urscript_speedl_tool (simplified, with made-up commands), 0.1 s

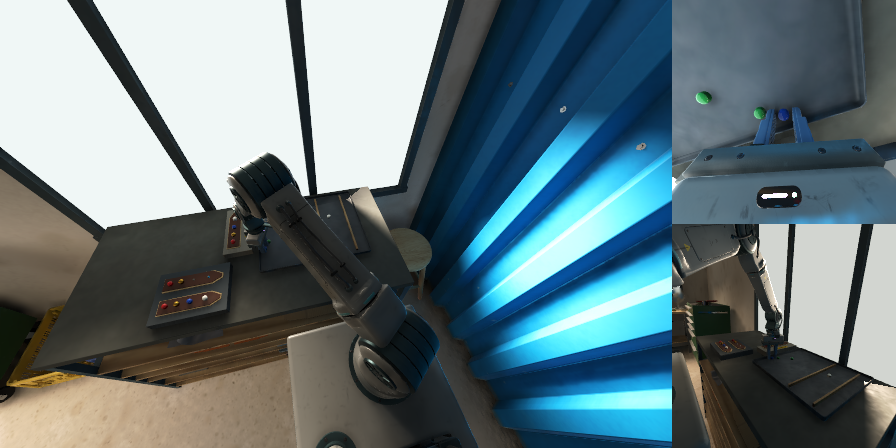R -287 750 504, 0 100 0, -6 0 -100, 23. Base. Camera 769, 0 77 64, 100 0 0

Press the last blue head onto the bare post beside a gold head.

speedl(in_tool([0.000, 0.000, 0.000, 0.00, 0.00, 0.00]), a=5)
rq_move(201)
set_base([0.000, 0.000, 0.00])
